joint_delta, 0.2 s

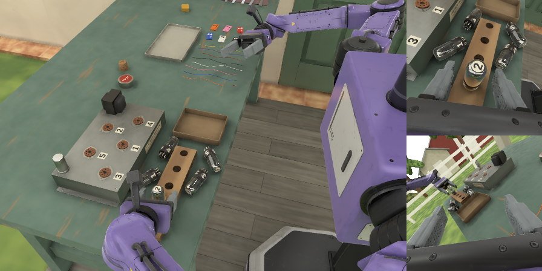R joints 87 123 77 114 19 -72 119, 376 -417 124, 61 79 -7, 71 -58 -41, 94. L joints 111 54 56 101 -8 -52 113, 512 104 60, 1 -82 -57, -100 -2 0, 62. Torso joints 614. Camera 351 507 697, 10 -69 -72, -99 -14 0

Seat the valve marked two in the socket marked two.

L500500500500500500501500
